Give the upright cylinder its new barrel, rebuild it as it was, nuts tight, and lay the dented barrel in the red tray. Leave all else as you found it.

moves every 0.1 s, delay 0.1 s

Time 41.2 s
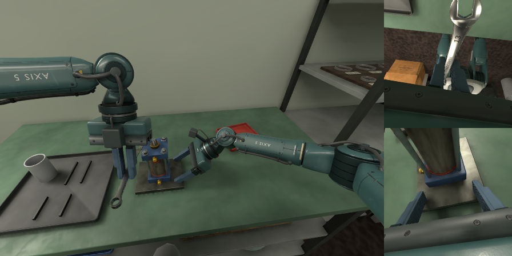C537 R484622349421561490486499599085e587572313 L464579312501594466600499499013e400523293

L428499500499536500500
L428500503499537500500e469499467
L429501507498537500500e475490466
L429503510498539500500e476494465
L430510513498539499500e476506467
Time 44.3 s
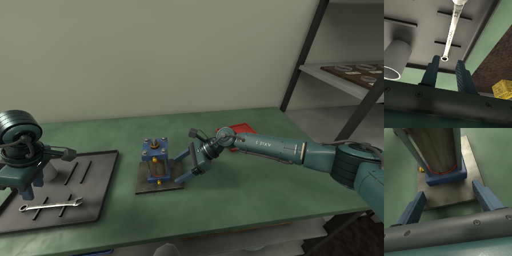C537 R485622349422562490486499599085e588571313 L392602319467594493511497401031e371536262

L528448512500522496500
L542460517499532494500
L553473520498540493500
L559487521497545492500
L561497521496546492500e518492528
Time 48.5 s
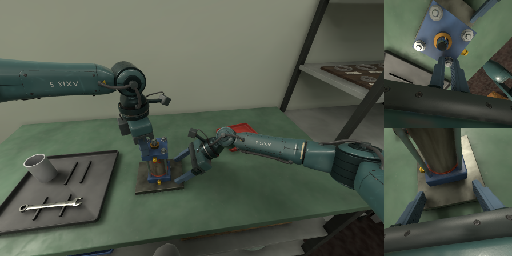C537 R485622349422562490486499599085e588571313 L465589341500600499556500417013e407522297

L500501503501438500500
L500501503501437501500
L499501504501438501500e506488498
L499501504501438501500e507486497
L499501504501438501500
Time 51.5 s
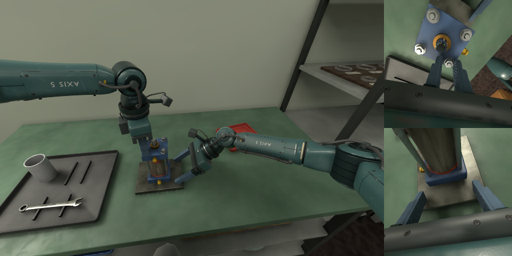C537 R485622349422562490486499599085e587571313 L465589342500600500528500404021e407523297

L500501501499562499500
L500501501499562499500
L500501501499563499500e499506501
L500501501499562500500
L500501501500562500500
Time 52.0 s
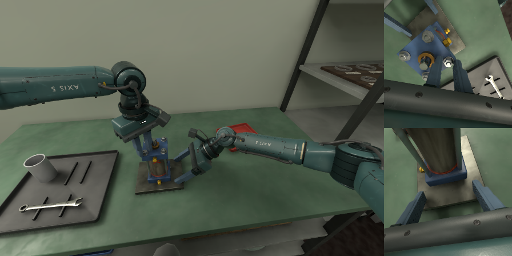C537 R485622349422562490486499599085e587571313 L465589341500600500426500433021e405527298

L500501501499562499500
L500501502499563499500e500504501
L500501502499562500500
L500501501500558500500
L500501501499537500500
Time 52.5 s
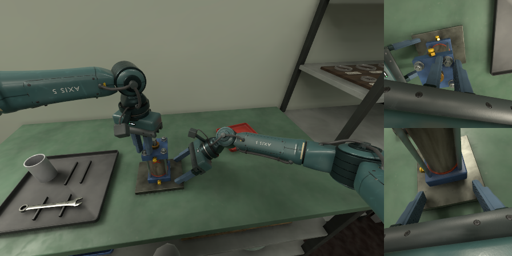C537 R485622349422562490486499599085e587571313 L465589341500600500408500538021e405530298

L499501501499514500500
L500501502
hold
L500501501500497500488
L500501501500483500500
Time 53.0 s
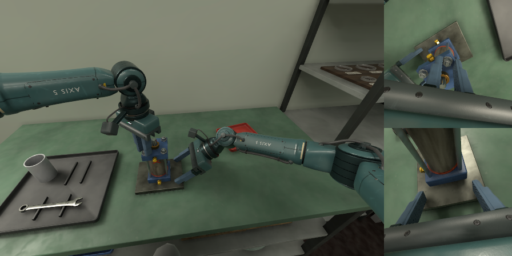C537 R485622349422562490486499599085e587571313 L465589341500600500418500557021e405531299

L500501501500466500500
L499501502501451500500e500495499
L499501502501443501500
L499501502500439501500
L500501502500438500500e502492499
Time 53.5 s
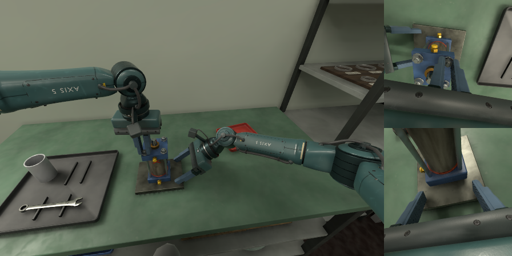C537 R485622349422562490486499599085e587571313 L465589341500600500401500486013e405529298

L500501502501438500500
L500501502501437501500
R503514498 L500501502500438501500
L500501502500438501500e502492499
L500501502501438500500
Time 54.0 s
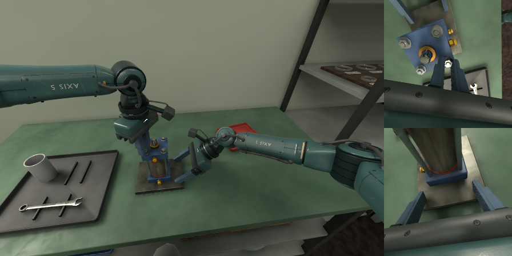C537 R485622349422562490486499599085e588571313 L465589341500600499470499404013e406526298

L500501502501438501500
L500501503501438501500e503489498
L500501503501438501500
L500501503501438501500
L500501503501437501500
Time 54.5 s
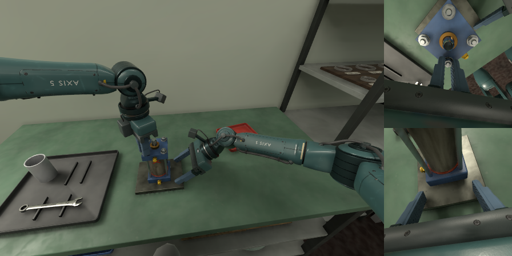C537 R485622349422562490486499599085e588571313 L465589341500600499573500431013e407521297

L499501503501437501500e504488497
L499501503501438501500
L499501503501438501500
L499501503501437501500
L499501503501437501500
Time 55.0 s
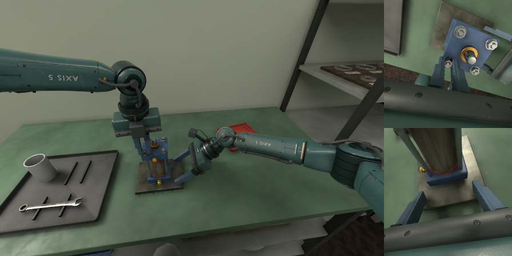C537 R485622349422562490486499599085e588571313 L465589341501600499593500536013e409516296

L499501503501438501500e508485497
L498501503501438502500
L498501503501442502500
L498501503500463501500
L498501503500485500500
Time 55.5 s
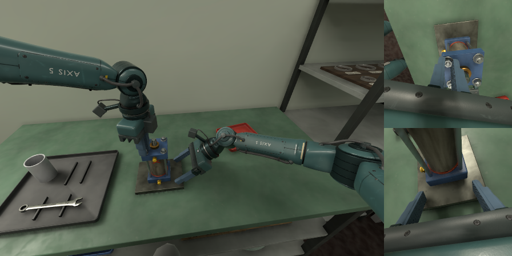C537 R485622349422562490486499599085e587571313 L465589341500600500514500599013e413510295

hold
hold
L500501502500500500500
hold
hold
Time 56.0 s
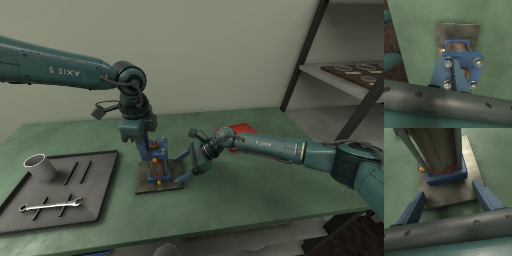C537 R485622349422562490486499599085e588571313 L466589341501600499507501600013e413509295

hold
L500501501500500500500
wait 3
L500501502500503500510
L499501502500518500508
L498501502500534500500
L499501502499548500500
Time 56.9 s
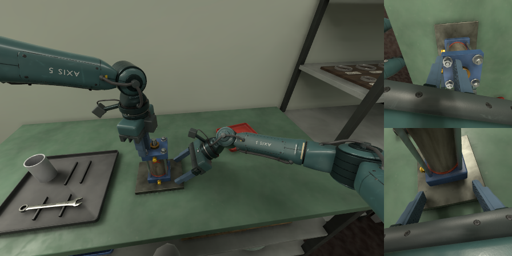C537 R485622349422562490486499599085e587571313 L465589341500600500524500597021e413510295

L500501502499557500500
L500501502499561499500
L500501501499562499500
L500501501499562499500e495509501
L500501501500561499500
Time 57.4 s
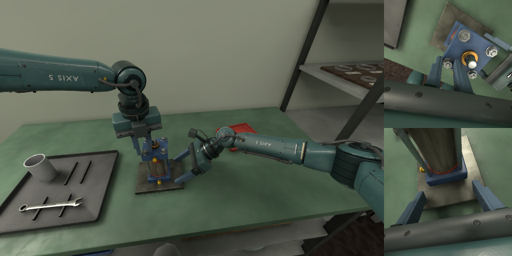C537 R485622349422562490486499599085e588571313 L465589341500600500596500528021e409516296

L500501501500562500500
L500501501499562500500
L500501501499562500500
L500501502499563499500e497507501
L500502501499562499500
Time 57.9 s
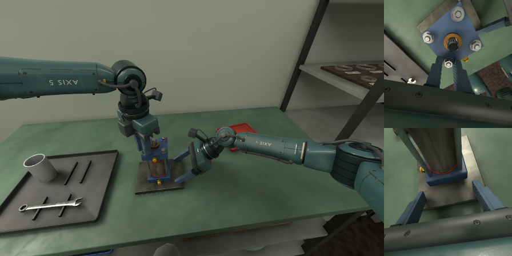C537 R485622349422562490486499599085e588571313 L465589341500600500568500426021e407521297

L500501502499562499500
L500501501499562500500
L500501502499562500500
L500501501499563499500e498507501
L499501501499563499500
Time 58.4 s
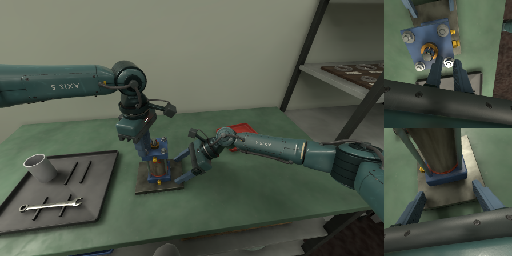C537 R485622349422562490486499599085e588571313 L465589341500600500474500404021e406526298

L500501501499562499500
L500502501499562500500
L500501502499562500500e501502501
L500501502499562499500
L501500502499562499500
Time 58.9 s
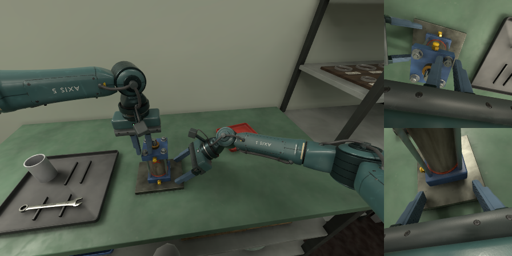C537 R485622349422562490486499599085e588571313 L465589341500600500401500483021e405529298

L500501501500558500500
L500501501500537500500
hold
L500501501499502500500
hold
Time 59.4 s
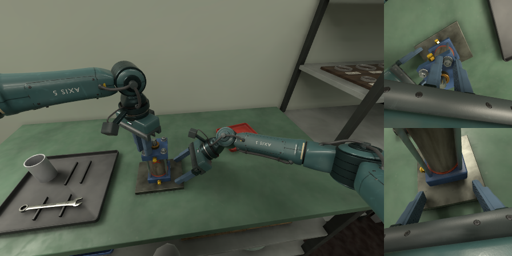C537 R485622349422562490486499599085e588571313 L465589341500600500418500557021e405531299

L500501501500500500500
hold
L499501502500497500489
L500501502500484500500
L500501502500468500500
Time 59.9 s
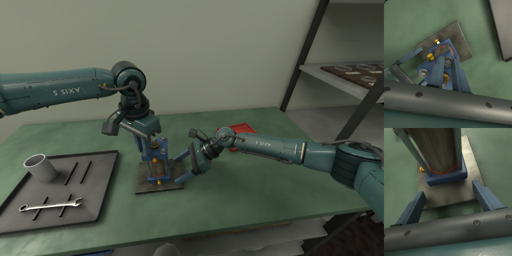C537 R485622349422562490486499599085e588571313 L465589341500600500416500554013e404531299

L499501502500452500500e501493499
L499501502501443501500
L499501502501439501500
L500501502501438500500
L500501502500438500500
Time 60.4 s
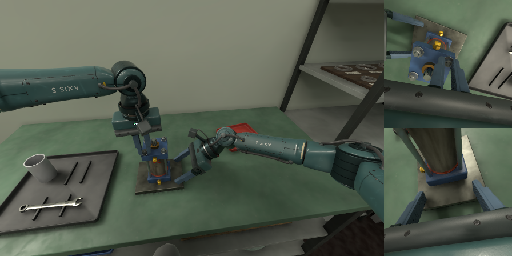C537 R485622349422562490486499599085e588571313 L465589341500600500407500464013e405529298

L500501502500438500500e502491499
L500501502501438501500
L500501502501438501500
L500501502501437501500
L500501502501438500500
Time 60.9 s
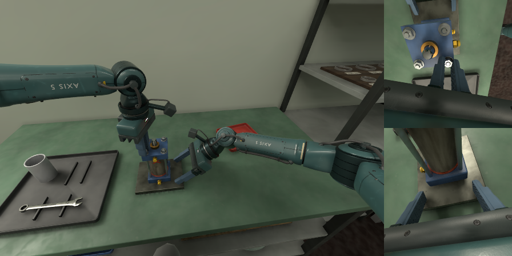C537 R485622349422562490486499599085e588571313 L465589341500600500492500400013e406525298

L500501503501438500500e503489498
L500501503501438500500
L500501503501438501500
L500501503501438501500
L500501503501437501500
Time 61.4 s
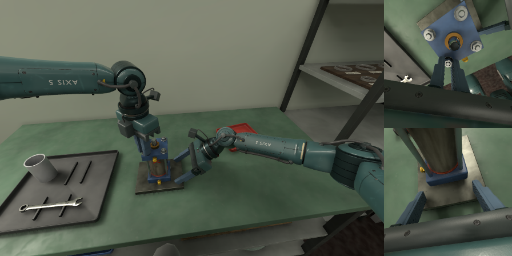C537 R485622349422562490486499599085e588571313 L465589341500600500586500449013e407521297

L499501503501437501500e505488498
L499501503501439501500
L499501503501438501500
L499501503501438501500
L499501503501438501500e508486497
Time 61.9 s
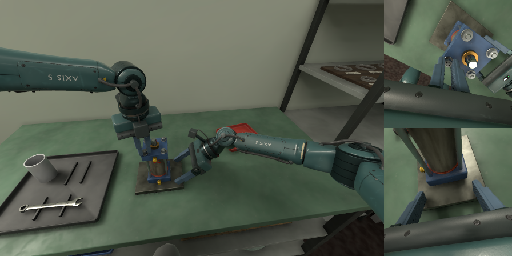C537 R485622349422562490486499599085e587571313 L466589341501600500583500556013e409516296

L498501503501438501500
L498501503500442501500
L498501503500462501500
hold
hold
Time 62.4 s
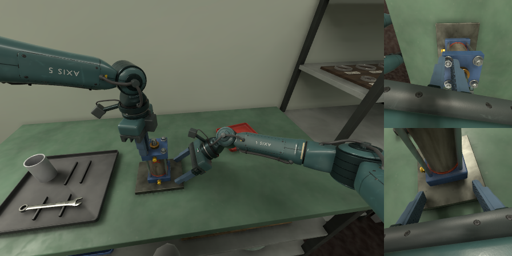C537 R485622349422562490486499599085e587571313 L466589341501600500509500600013e412510295

hold
L500501502500500500500
hold
hold
hold
L500501501500500500500
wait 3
L499501502500517500510
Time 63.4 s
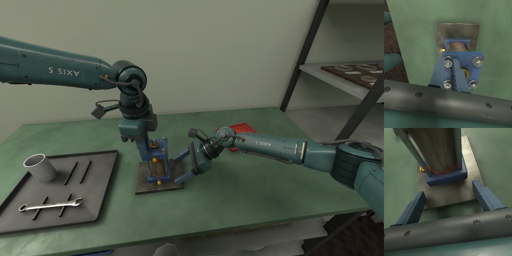C537 R485622349422562490486499599085e588571313 L466589341500600500508500600013e413510295

L498501502500535500508
L498501502499549500500
L499501502499557500500
L500501502499561500500
L500501501499562499500
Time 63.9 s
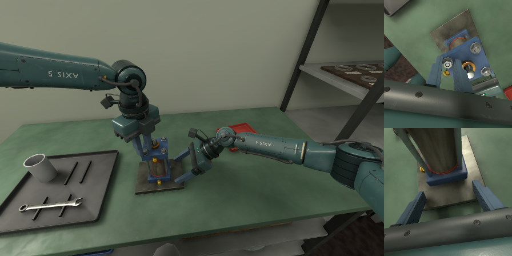C537 R485622349422562490486499599085e588571313 L465588341500600500567500575021e410514296

L500501501499562499500e495509501
L500501501499562499500
L500501501499561499500
L500501502500562500500
L500501502500562500500
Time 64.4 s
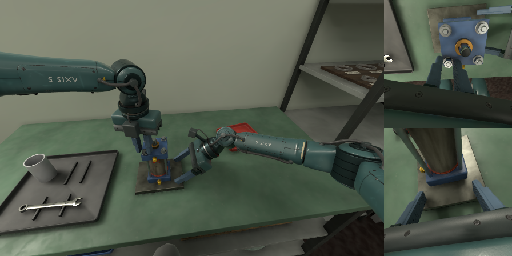C537 R485622349422562490486499599085e588571313 L465588341500600500596500473021e407519297

L500501501499562499500e497507501
L500501501499562499500
L500501501499561500500
L500502501499563500500
L500501502499562499500
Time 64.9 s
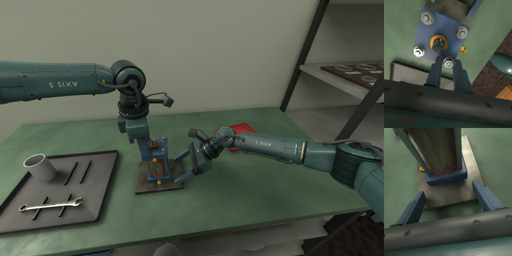C537 R485622349422562490486499599085e588571313 L465588341500600500528500404021e406524297

L500501502499562499500e499505501
L500501502499563500500
L500501501499563500500
L500501501499563499500
L500501501499561499500
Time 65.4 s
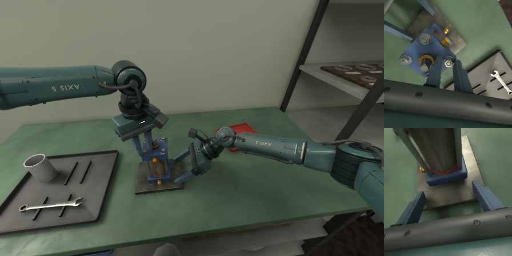C537 R485622349422562490486499599085e587571313 L465589341500600500418500442021e405528298

L500501501499562500500e500505501
L500501501499562500500
L500501501500558499500
L500501502500538499500
hold
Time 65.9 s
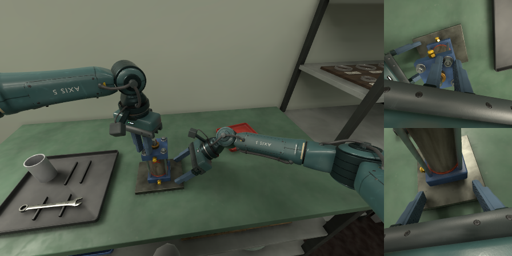C537 R485622349422562490486499599085e588571313 L465589341500600500411500546021e404531298

hold
L500501501
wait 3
L500501500
hold
hold
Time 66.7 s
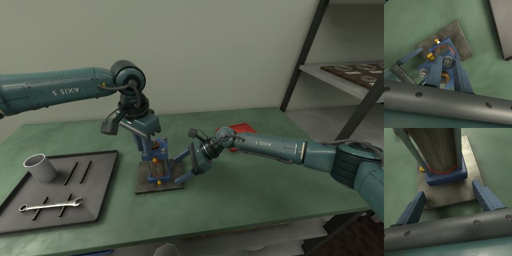C537 R485622349422562490486499599085e588571313 L465589341500600500418500557021e404532298

hold
L500500502500485500489
L500500502500467500500e502494500
L500501501500452501500
L500501501500444501500
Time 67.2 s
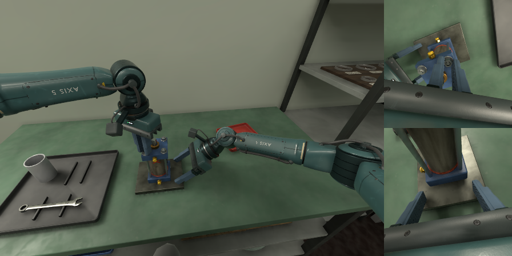C537 R485622349422562490486499599085e588571313 L465588341500600500407500537014e404531298

L500501501500439500500
L500501501500438500500e500492498
L500501501500437500500
L500501501501438501500
L500501501501438501500
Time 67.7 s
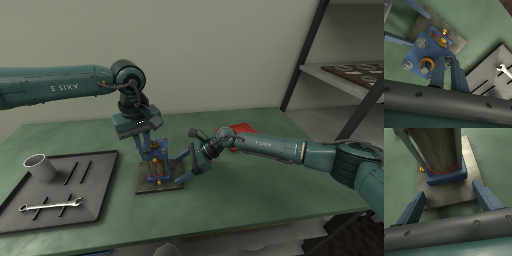C537 R485622349422562490486499599085e588571313 L465588341500600500416500446013e405527298

L500501501500439500500e502492499
L500501501500438500500
L500501502501437501500
L500501502501438501500
L500501502501437500500e503490498
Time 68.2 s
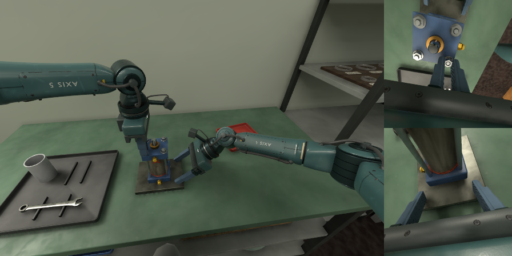C537 R485622349422562490486499599085e588571313 L465588341500600500523500403013e406524297

L500501502501438500500
L500501502501438501500
L500501502501437501500
L499501502501438501500
L499501502501438500500e505488498
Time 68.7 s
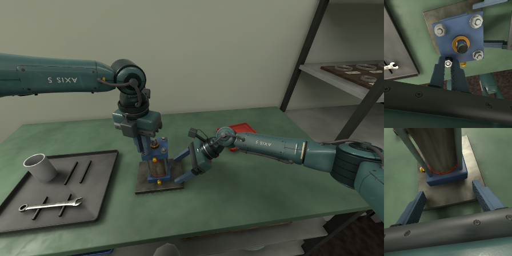C537 R485622349422562490486499599085e588571313 L465588341500600500598500480013e407519297

L499501502500438501500
L499501502500438501500
L499502502501438501500
L499502502501438501500e507486497
L498502502500442501500
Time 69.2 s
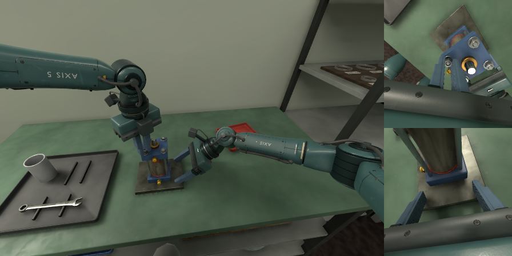C537 R485622349422562490486499599085e588571313 L466588341500600500561500579013e410513296

L498502502500463501500
hold
hold
L498502502500500500500
hold
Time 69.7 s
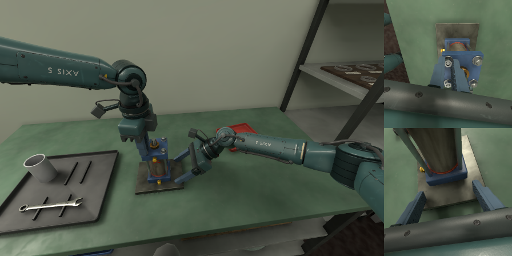C537 R485622349422562490486499599085e587571313 L466588341500600500510500600013e412510295

L500501502
hold
hold
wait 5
L500501502500502500510
L499501502499516500508
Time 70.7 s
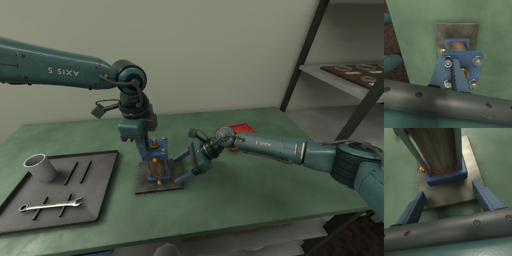C537 R485622349422562490486499599085e588571313 L466588341500600500510500599013e412510295

L499501502499533500500
L499502501499548500500
L500502500499557499500
L500501501499561499500
L500501501500562499500
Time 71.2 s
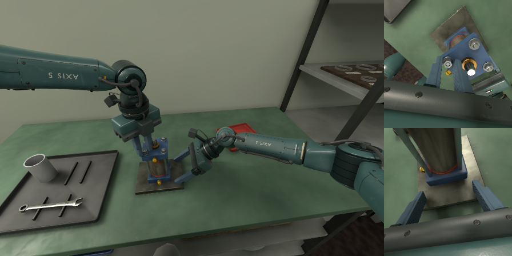C537 R485622349422562490486499599085e588571313 L465588341500600500567500574021e410514296

L500501501500562499500e496508501
L500501501499562500500
L500500502499562500500
L500501502499563499500
L499501502499562499500
